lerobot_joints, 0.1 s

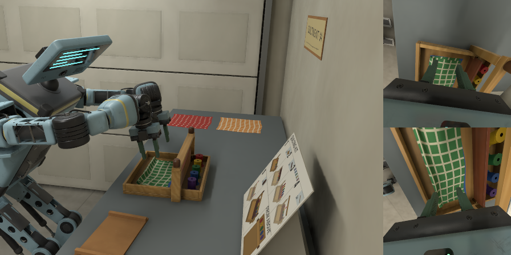R joints 134 23 -91 92 88 -88 -21, 575 -77 110, 21 0 -98, 98 0 21, 44. L joints 119 23 -70 93 -107 103 154, 581 99 109, 23 1 -97, 97 -1 23, 44. Torso joints 301. Base. Camera 873 -1337 662, -11 94 -32, 99 12 3
{"right_j1.pos": 134.5, "right_j2.pos": 22.8, "right_j3.pos": -91.0, "right_j4.pos": 91.8, "right_j5.pos": 88.5, "right_j6.pos": -88.4, "right_j7.pos": -20.8, "right_grip.pos": 40, "left_j1.pos": 118.9, "left_j2.pos": 23.4, "left_j3.pos": -70.1, "left_j4.pos": 93.0, "left_j5.pos": -106.5, "left_j6.pos": 103.4, "left_j7.pos": 154.1, "left_grip.pos": 40, "t1.pos": 300.9, "forward.pos": 0.0, "left.pos": 0.0, "turn_left.pos": 0.0}

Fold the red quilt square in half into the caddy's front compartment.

{"right_j1.pos": 134.4, "right_j2.pos": 13.1, "right_j3.pos": -90.6, "right_j4.pos": 77.5, "right_j5.pos": 93.1, "right_j6.pos": -91.0, "right_j7.pos": -24.0, "right_grip.pos": 40, "left_j1.pos": 121.6, "left_j2.pos": 26.6, "left_j3.pos": -72.0, "left_j4.pos": 86.0, "left_j5.pos": -100.5, "left_j6.pos": 102.8, "left_j7.pos": 145.1, "left_grip.pos": 43, "t1.pos": 300.8, "forward.pos": -0.1, "left.pos": 0.1, "turn_left.pos": 0.0}
